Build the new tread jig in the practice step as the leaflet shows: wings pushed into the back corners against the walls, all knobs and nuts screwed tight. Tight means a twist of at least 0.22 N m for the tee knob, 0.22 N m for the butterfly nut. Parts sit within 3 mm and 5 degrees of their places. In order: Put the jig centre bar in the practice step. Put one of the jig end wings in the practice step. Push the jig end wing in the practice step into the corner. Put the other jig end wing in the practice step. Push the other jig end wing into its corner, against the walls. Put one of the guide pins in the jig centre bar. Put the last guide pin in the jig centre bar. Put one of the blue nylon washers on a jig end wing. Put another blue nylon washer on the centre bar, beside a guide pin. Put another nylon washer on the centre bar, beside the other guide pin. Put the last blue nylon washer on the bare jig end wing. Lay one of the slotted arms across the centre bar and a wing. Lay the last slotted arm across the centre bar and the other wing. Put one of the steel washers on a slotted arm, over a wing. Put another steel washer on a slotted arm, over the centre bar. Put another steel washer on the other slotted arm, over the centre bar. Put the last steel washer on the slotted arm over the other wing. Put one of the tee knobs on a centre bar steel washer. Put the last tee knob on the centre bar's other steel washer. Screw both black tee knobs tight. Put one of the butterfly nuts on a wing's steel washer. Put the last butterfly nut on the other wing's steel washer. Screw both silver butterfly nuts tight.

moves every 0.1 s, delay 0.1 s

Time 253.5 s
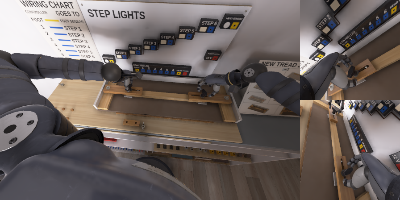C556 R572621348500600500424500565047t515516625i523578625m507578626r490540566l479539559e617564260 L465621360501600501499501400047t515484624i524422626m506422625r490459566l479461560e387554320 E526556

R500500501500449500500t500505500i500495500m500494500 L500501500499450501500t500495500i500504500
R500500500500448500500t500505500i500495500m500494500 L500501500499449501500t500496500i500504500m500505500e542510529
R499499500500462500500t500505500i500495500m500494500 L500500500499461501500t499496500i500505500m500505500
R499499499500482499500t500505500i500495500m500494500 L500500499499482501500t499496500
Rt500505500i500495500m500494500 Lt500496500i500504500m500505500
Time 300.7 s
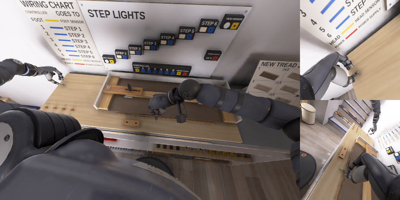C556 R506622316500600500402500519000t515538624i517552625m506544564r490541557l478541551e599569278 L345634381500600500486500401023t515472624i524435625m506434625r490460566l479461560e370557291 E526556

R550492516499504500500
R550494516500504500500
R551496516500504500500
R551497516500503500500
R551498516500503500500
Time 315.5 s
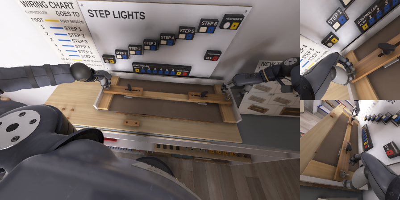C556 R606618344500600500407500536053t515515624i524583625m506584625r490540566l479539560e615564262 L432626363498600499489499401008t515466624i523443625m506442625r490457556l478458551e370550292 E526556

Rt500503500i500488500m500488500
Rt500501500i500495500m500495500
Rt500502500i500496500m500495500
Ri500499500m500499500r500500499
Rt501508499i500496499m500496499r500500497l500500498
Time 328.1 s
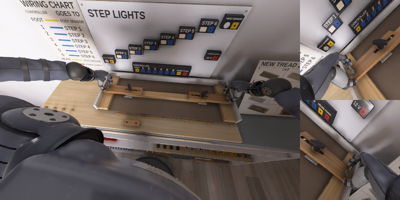C556 R606626344500600500496500600044t515518624i524576625m506576625r490540566l479539560e625566243 L431626363500600500476500403044t515482624i524423625m506424625r490459566l478460559e372536295 E526556

R501501500500466500500 L501500500500464500500i500501500
R500500500500463500500t500505500i500495500m500496500 L500500500499461500500t500495500i500505500m501505500
R500500500500460500500 L500501501499459500500
R500500500500457500500m500496500 L500502500499457500500i500505500m500505500
R499501500500454500500t500504500i500496500m500496500 L501501500499453501500t500496500i500505500m500505500
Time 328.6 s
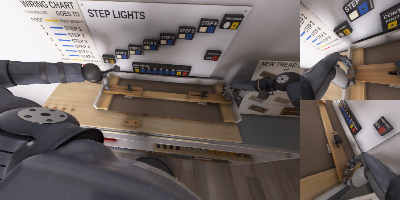C556 R607626344500600500434500575036t515521624i524572625m506573625r490540566l479539560e622569249 L431626364501600500544500410036t515479624i524428625m507428625r490459566l478460559e374549302 E526556

R499500501500457500500i500496500m500496500 L501501499499456501500i500505500m500505500
R499499501500474500500t500503500i500496500m500496500 L501501499499474501500t500496500i500505500m500505500
Rt500503500i500496500m500496500 Lt500496500i500505500m500505500
Rt500504500i500496500m500496500 Lt500496500i500505500m500505500
Ri500496500m500496500 L500500498500500500500t500496500i500505500m500505500
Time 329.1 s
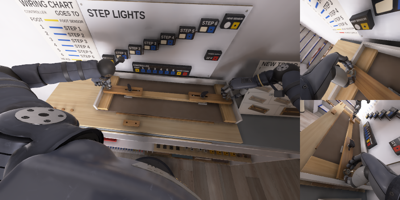C556 R606626344500600500407500536026t515526624i524566625m506567625r490540566l479539560e613570263 L431626363500600500582500442023t515474624i524435626m506435625r490459566l478460559e382563312 E526556

R501500500500500500500t500504500i500496500m500496500 Lt500496500i500506500m500505500
R500501501t500504500i500496500m500496500 Lt500496500i500506500m500505500
Rt500504500i500496500m500496500 Lt500496500i500506500m500505500
Rt500504500i500495500m500496500 L500500499t500501500i500506500m500505500
Rt499504500i500495500m500496500 Li500506500m500505500
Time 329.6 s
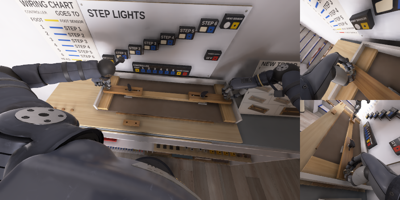C556 R606626344500600500407500536015t516531624i524560625m506561625r490540566l479539560e613570263 L431626363500600500582500442012t515469625i524443626m506442626r490459566l478460559e382563312 E526556

Rt499504500i500495500m500496500 Lt500495499i499503499m500502499
R501500500500503500500t500501500i500499500m500499500e503497497 L500500499500502500500t501489497i498505497m499504497r500500498l500500498
R502501500500520500500t501506498i499498499m500498499r500500499l500500499e515499478 L501500499500521500500t501483495i498506496m499505496r500500497
R502501500500540499500t501511497i499496498m500496498r500500497l500500497 L500500500500542500500t501489497i499505497m500504497l501500497
R501500498500547500500t501514495i498493497m499493496l501500497 L500499499500548500500i499505498r500500497
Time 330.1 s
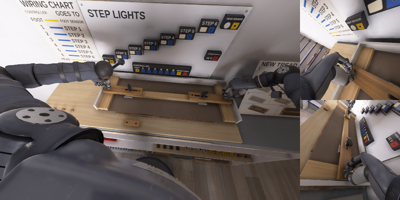C556 R607626344500600499416500554011t515534624i524558626m506560626r490540566l479539559e615570259 L432627363500600500568500426008t515468624i524445625m506445624r490459564l478460558e380560310 E526556

R501500499501544500500r500500497 L500499499500545500500t500489497i498507498m500503499r500500497l501499498
R501500500501541500500t502512496i498491497m499491496r500500497l501501497e514489476 L500499500500542500500t499488496i498509497m499505498l501500498
R501499500501539500500r500500497 L500499500500540499500r500500497l500500498
R501500500501537500500r500500497 L499499500500538499500m500505498l500500498
R501500500500534500500r500500497l500500498 L499499499500535500500t499488496r500499497l500500498
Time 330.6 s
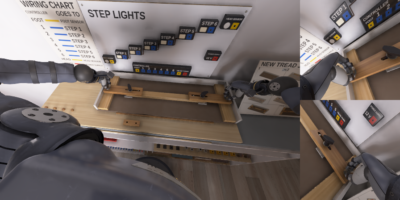C556 R606626344500600500478501597009t516535624i524558625m506559625r490540561l479540555e625566244 L432627363500600499495499400008t516467624i524444626m506445624r490460560l479460554e373541298 E526556

R501499500500527500500 L500499500501527500500r500499497l500499498e499488493
R501500500500520500500t501513496m500493497r500501497l500500498 L500499500501520499500
R501499500501516500500 L499499500500517499500t498489497r500499498l500499498
R501499500500516500500 L499499500500516500500t498492498i498507498m500503499l500499499
R501500500500516500500r499501499l500501499 L500499499500516500500t498490497i498508497m500504498r499499499
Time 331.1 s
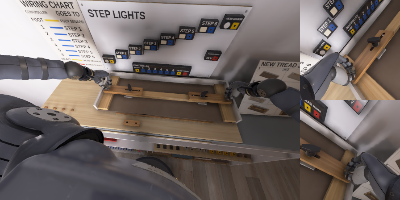C556 R606626344500600500520500598009t516534624i524557625m506558625r491540557l479540552e625566243 L432627363500600500453500412008t516467624i524444626m506444625r490458557l478459551e373534295 E526556

R501499500500516500500 L499499499500517500500t499489497i498509497m500505498r499498499
R501499500500516500500 L499500500500516500500t499488496
R501500500500515500500i499493498r500502499l500501499 L499500500500516501500m499506497
R501499499500515500500 L499499500500516500500
R501499499500516499500 L499500500500516500500
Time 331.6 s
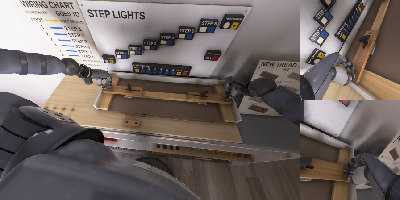C556 R606626344499600500547500588009t516534624i524557625m506558625r490542556l478541551e623568246 L431627363499600500429499430008t515466624i525443626m506444625r490457556l478458551e374530297 E526556

R500500500500516499500 L499500500500517500500
R501500500499516500500 L500499500500517500500
R501500500499516500500 L499499500500516500500
R501500500499522500500 L499500500500523500500
R501500500500536500500e484504526 L499499500500538500500
